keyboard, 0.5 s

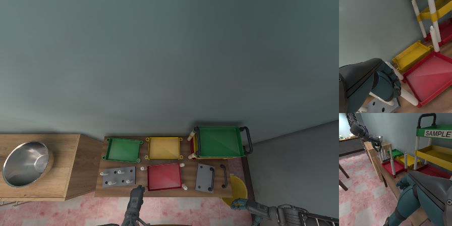R 381 865 -238, -36 78 -50, -71 11 69, 96, tips 15 -12 123, 21 106 124, 4 106 125, -13 107 122. L -156 897 -137, 0 100 4, 0 4 -100, 2, tips 15 -37 124, 23 -55 124, 6 -52 123, -10 -43 56. Base. Head 0 69. Camera 1078, 0 93 36, 100 0 0

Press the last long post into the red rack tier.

L> d4 r18 w1 x2 thumb -1 3 1 index 1 -1 1 middle 1 -1 1
